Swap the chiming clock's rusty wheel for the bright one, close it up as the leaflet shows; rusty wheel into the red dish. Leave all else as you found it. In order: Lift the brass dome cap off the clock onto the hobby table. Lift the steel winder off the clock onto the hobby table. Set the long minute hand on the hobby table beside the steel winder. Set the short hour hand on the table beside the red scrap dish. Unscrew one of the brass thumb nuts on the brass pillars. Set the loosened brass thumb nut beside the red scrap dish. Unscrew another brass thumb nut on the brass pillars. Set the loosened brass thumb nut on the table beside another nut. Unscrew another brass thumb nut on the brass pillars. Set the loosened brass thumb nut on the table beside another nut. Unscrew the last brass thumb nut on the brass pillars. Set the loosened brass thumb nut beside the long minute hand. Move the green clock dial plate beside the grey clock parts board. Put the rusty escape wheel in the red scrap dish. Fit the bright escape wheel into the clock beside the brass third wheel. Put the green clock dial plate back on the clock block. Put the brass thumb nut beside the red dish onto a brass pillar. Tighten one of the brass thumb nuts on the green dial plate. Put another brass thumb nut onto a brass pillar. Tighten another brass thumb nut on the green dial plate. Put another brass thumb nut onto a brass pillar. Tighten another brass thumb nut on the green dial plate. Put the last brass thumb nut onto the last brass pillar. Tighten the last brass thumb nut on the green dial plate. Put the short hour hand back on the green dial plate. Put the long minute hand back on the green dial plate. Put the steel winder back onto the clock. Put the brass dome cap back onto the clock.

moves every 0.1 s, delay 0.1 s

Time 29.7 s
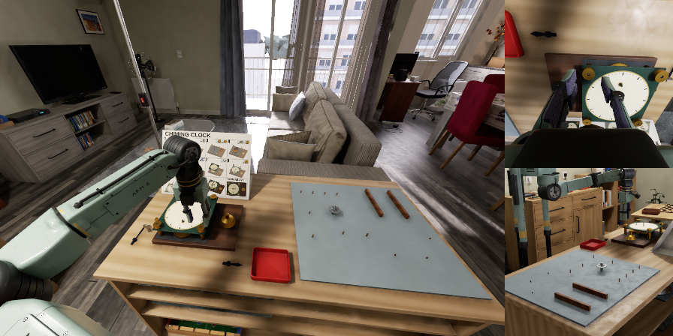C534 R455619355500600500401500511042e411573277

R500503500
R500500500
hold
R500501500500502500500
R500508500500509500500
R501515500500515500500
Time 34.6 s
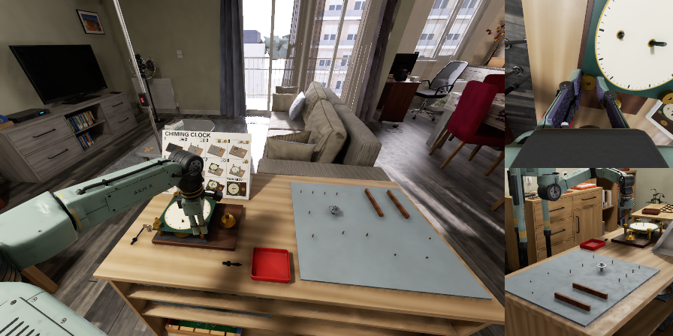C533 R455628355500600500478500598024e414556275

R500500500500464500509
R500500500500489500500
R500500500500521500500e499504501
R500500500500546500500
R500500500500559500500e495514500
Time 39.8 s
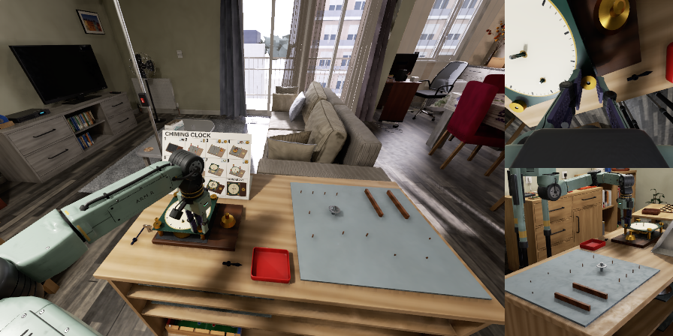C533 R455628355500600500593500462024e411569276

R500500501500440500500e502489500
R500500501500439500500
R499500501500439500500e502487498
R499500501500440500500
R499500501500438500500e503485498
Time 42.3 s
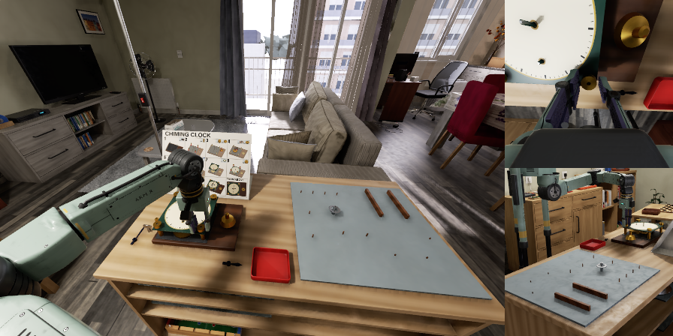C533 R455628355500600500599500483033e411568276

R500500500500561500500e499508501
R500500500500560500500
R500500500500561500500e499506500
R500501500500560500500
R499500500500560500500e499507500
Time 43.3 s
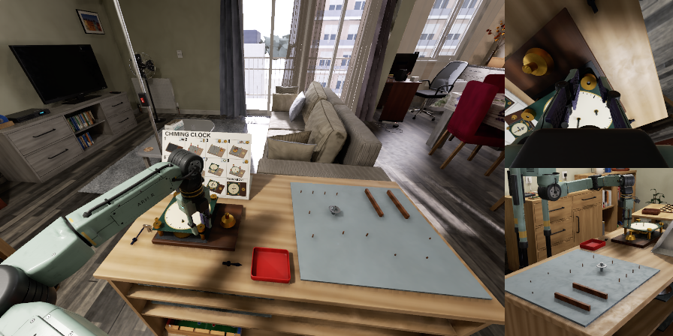C534 R455628355500600500437500422033e410576277

R499500500500561500500e500505501
R500500500500561500500
R500500500500558500500e500502500
R500501500500538500500
hold
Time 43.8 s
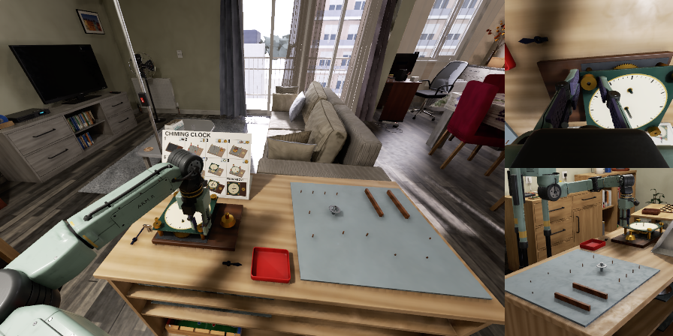C533 R455627355500600500403500526033e410578277

hold
hold
R501500500500499500485
R501500500500495500500
R500500500500475500500
R500500500500454500500e500498500
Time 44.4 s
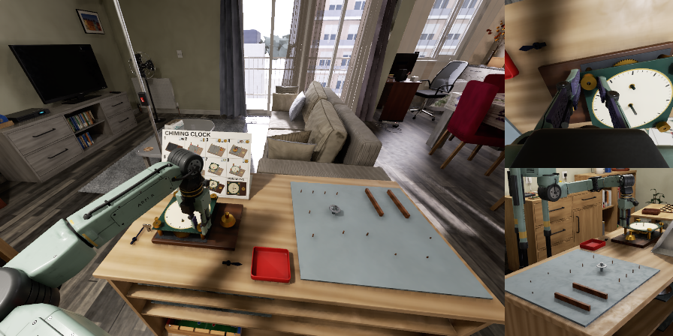C534 R455627355500600500404500528027e410578277

R500500499500442500500e500493499
R501500499500440500500
R501500500500438500500e500494499
R501500500500440500490
R501500500500440500500e500493499
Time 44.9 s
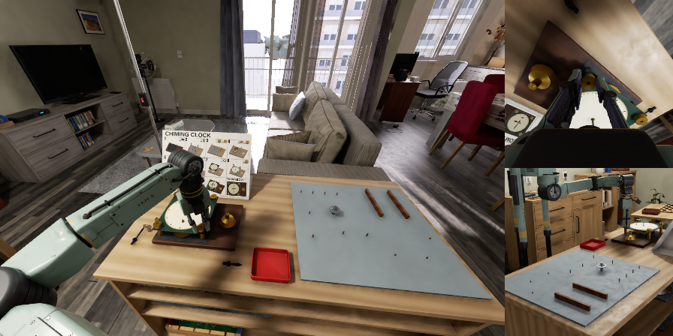C533 R455628355500600500416500445024e410577277

R501500500500440500500
R501500500500438500500e501491500
R501500500500439499500
R501500500500439499500e501493500
R501500501500439500500
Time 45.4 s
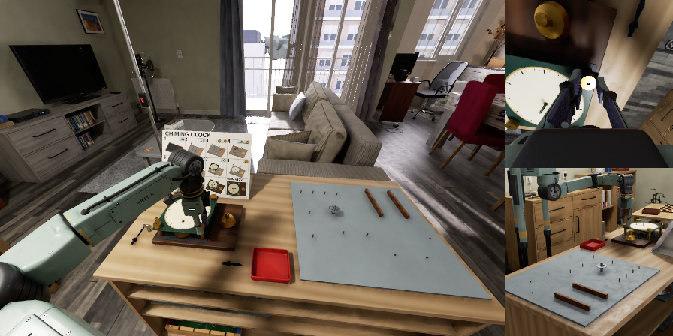C533 R455628355500600500520500402024e410573277

R501500501500438500500e501489499
R501500501500439500500
R501500501500440500500e502488500
R501500501500439500500
R500500501500438500500e502489500
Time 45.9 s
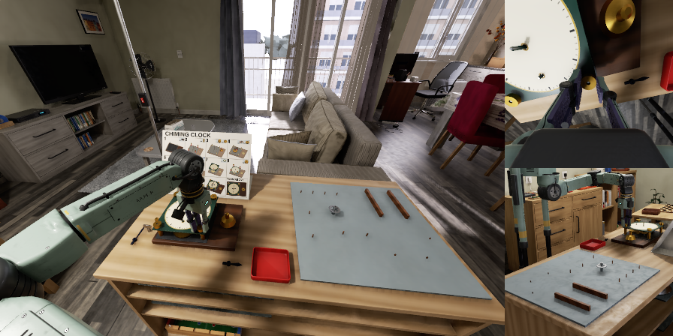C533 R456628355500600500596500472024e411569276

R500500501500440500500
R500500501500439500500e502488499
R500500501500440500500
R500500501500439500500e503486499
R500500501500440500500
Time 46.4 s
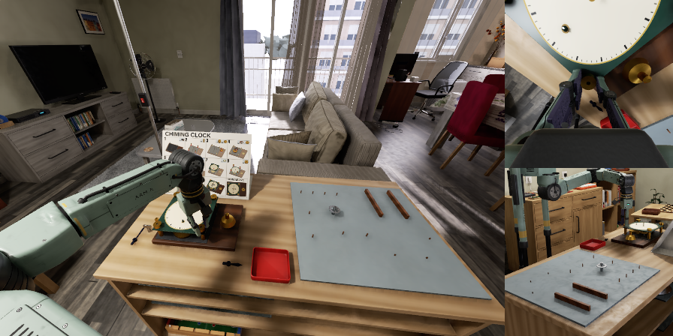C533 R456628355500600500568500573024e412563276

R499500500500439500500e504486499
R499500500500438500500
R499500500500440500500e505484499
R500500500500444500515
R500500500500463500509
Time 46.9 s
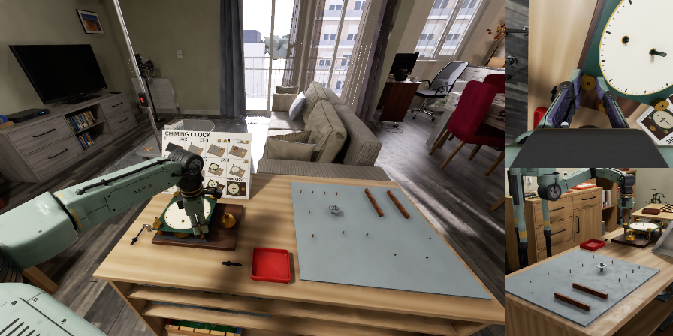C533 R455628355501600500467500594024e414556275

R500499500500488500500
R500499500500521500500
R500500500500546500500e497510501
R500501500500558500500
R500500500500561501500e496513501
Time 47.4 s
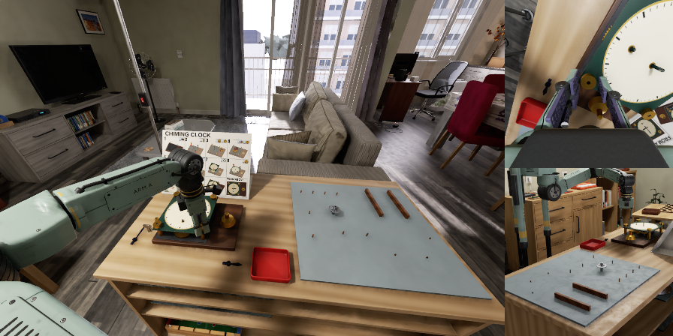C533 R455627355501600500466500594033e414556275

R500500500500561500500
R500500500500560500500e497512501
R501501500500560500500
R501500500500562501500e498510501
R501500500500562500500
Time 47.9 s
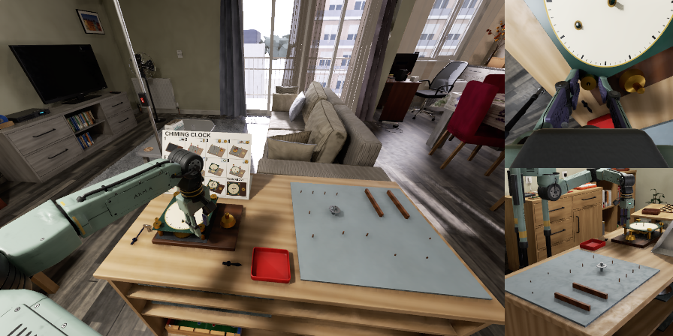C534 R455628355500600500568500574033e412563276

R500500500500561500500e498511501
R500500500500561500500e498509500
R500500499500562500500
R500500499500561500500e499509501
R500500500500560500500
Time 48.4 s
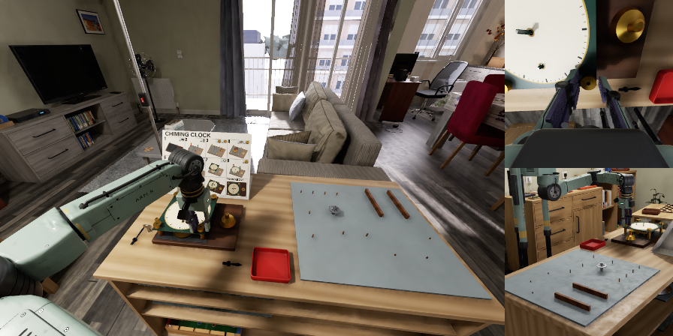C533 R456628355500600500596500472033e411569276

R499500500500560500500e499506500
R500501500500561500500
R500500500500561500500e499507500
R500500500500561500500
R499500500501560500500e499507499
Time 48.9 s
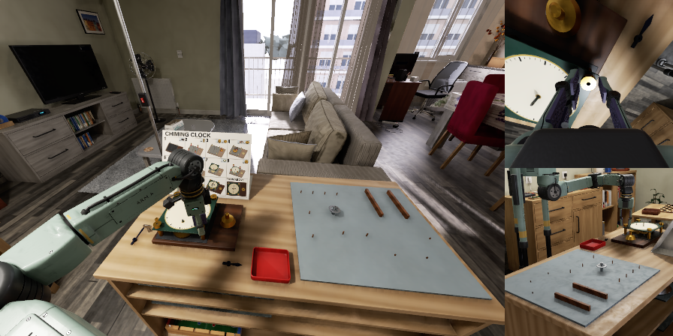C534 R456628355500600500520500402033e410574277

R500501500501560500500
R500500500500561500500e500504501
R500500500500561501500
R499500500500560501500e500504501
R500500500500562500500
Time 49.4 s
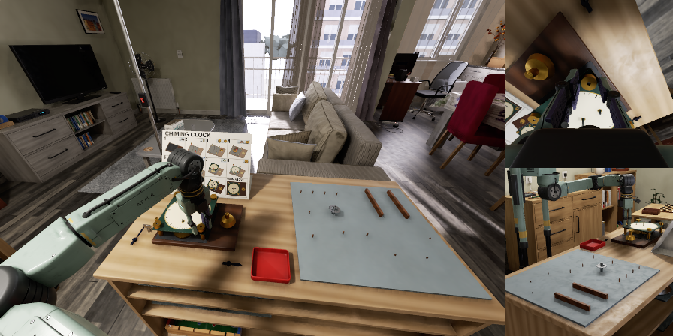C534 R455628355500600500423500436033e410577277

R500500501500562500500e500505501
R500500501500557500500
R500500500500536500500
R500500500500515500500
hold
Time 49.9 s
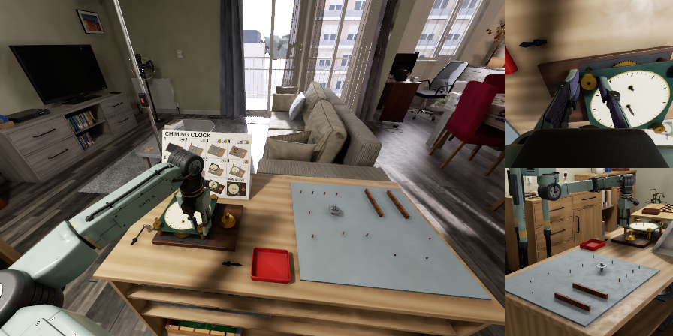C533 R455628355500600500403500525033e410580278

hold
R500500500500499500485
R500501500500495500500e500496499
R500500500500475500500e500494499
R499500499500453500500
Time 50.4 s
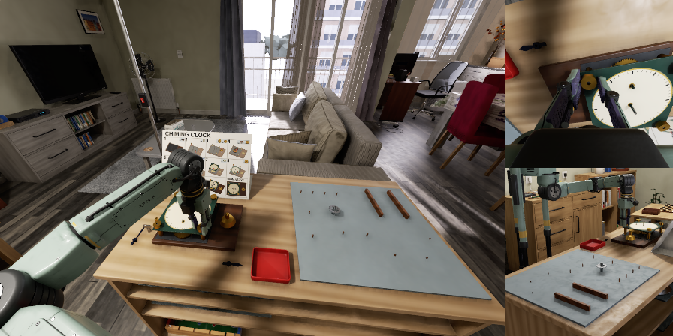C534 R455628355500600500404500528027e410579278

R500499499500441499500e499495497
R500499499500439499500
R501500500500439500500e500492499
R501499500500440500490
R501499500500439500500e500493499
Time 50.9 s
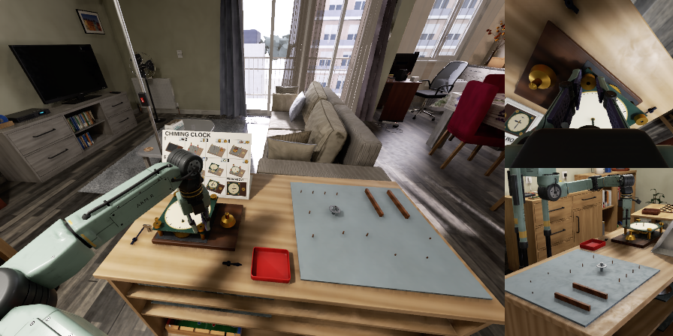C534 R455628355500600500422500437024e410577277

R501499500500440500500
R501499500500440500500e501494501
R501499500500440500500e501491500
R501499500500440500500
R501499501500440500500e501491500
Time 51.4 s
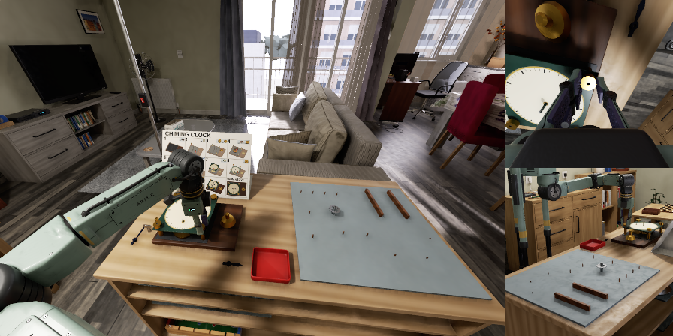C534 R455628355499600500510500401024e410574277

R501499501500440500500
R500499501500440500500e501490499
R500499501500439499500
R500499501500440500500e501488498
R500499501500439500500
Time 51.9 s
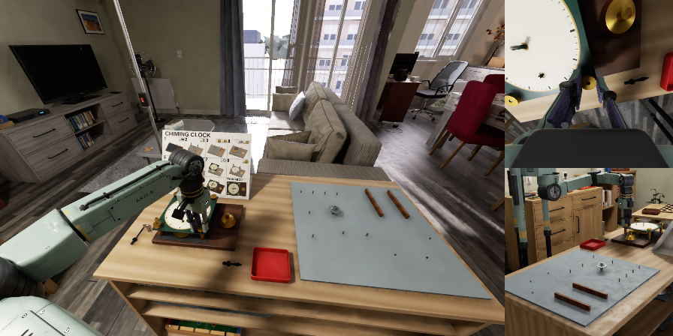C534 R455628355499600500593500463024e411569276

R500499501500439500500e502489500
R500499501500440500500
R499499501500439500500e502487498
R499499501500440500500
R499499501500439500500e503485498
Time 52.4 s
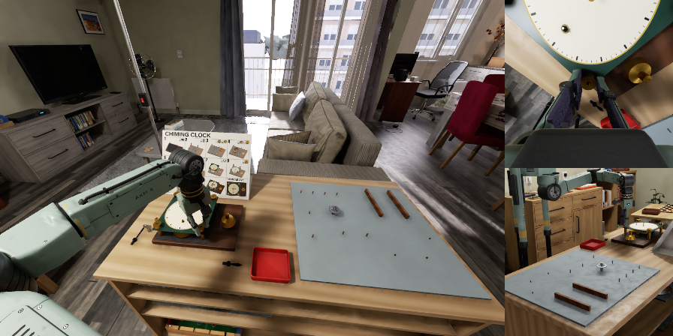C533 R456628355500600499569500573024e412564276

R499499500500440501500
R499499500500440501500e504485499
R499499500500439500500
R499499500500442500515e505484499
R499499500500464500509
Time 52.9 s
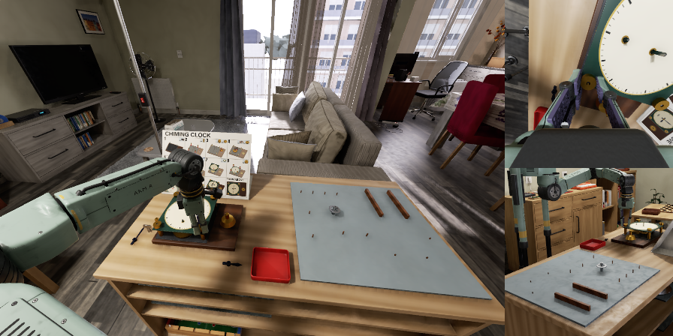C534 R455628355500600500477500597024e413557275

R500499500500488501500
R500500500500520500500
R501500500500544500500e497510501
R500501500500556500500
R500501500500558500500
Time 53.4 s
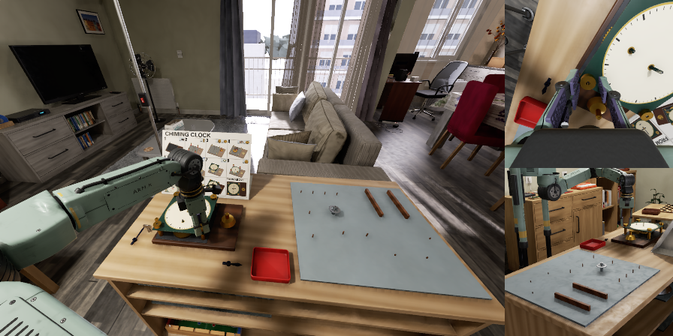C534 R455627355501600500455500589033e414556275

R501500500500557500500e497513502
R500500499500557500500
R501500499500558500500e498510501
R500501500500557500500
R500500500500558500500e498510501
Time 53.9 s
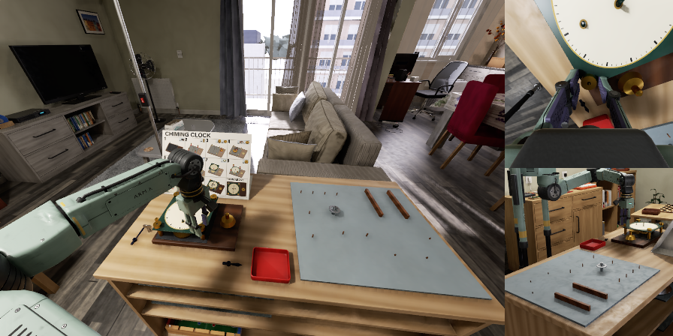C533 R455628355500600500561500579033e412563276

R500500500500556500500
R500500500500556500500e499507501
R500501500500558501500
R500500500500557500500
R501500499500558500500e499509501
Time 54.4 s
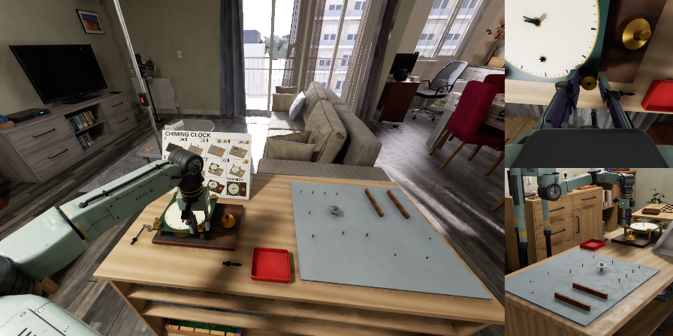C534 R455628355500600500599500488033e411568276

R500500500500556500500
R500500500500557500500e499506500
R500500500500557500500
R499500500501557500500e499506499
R500500500500557500500
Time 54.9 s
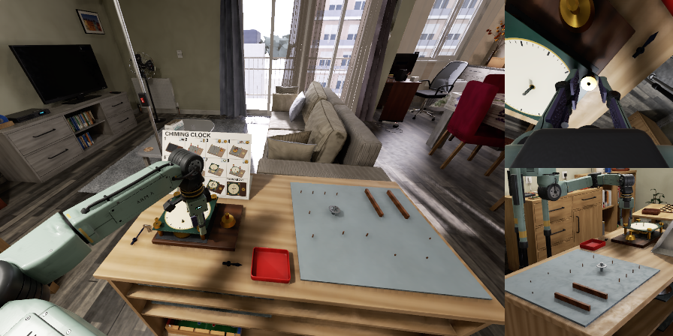C534 R455628355500600500541500409033e411573277

R499500500500557500500e500505501
R500500500500557500500
R499500500500554500500e499505499
R500500500500534500500
hold
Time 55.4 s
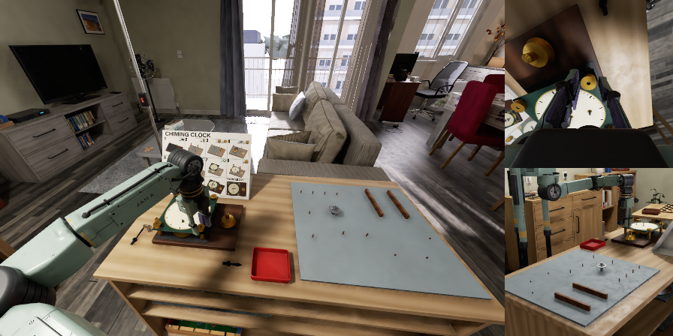C533 R455628355500600500444500417033e410577277

R500500500500502500500
hold
hold
R500500500500499500485
R501500500500495500500
R501500500500477500500
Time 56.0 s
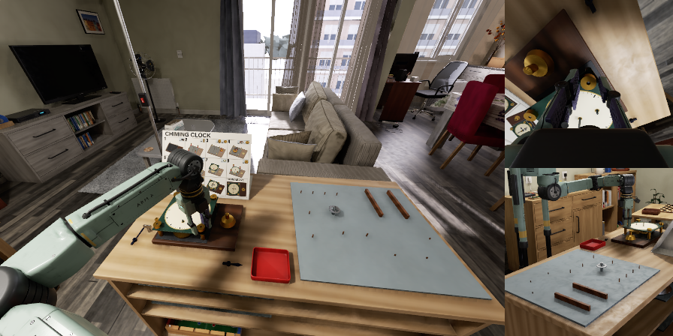C533 R455628355500600500435500424032e410577277

R501500500500456500500e500495499
R500500500500445500500
R500500500500443500500e500492498
R500500500500442500500
R500500500500443500490e501492500
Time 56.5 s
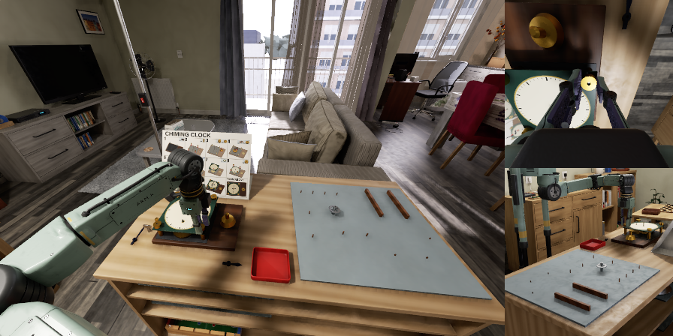C533 R455628355500600500501500400024e410575277

R500500500500443500500
R500500500500443500500e501490499
R500500500500443500500
R501500500500442500500e501490499
R501500500499443500500
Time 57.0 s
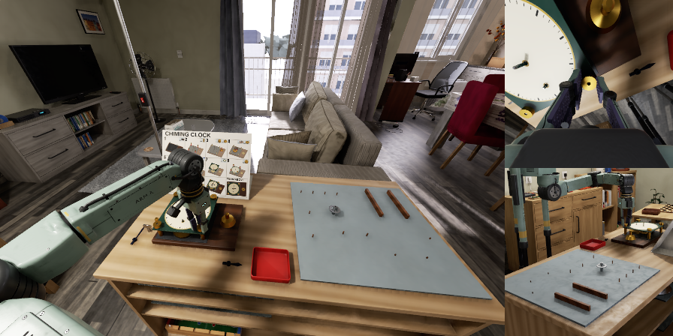C533 R455627355500600500586500450024e411570276

R501500500500443500500e502491501
R501500500500443500500e502490500
R501500500500443500500
R500500500500443500500e502488499
R500500500500443500500
